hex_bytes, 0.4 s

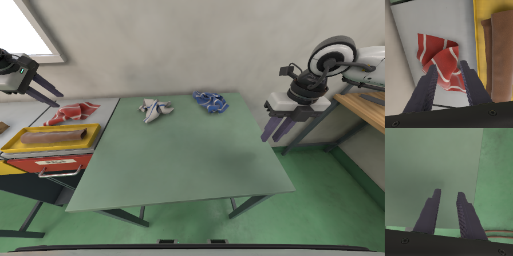R 269 352 272, 0 100 0, 100 0 -2, 29. L -569 319 447, -9 94 33, 7 34 -94, 41. Base. Head 0 48. Camera 1314, 0 74 67, 100 0 0

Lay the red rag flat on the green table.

800800800800800800C578637538A987E8C84FFB53800800800800800
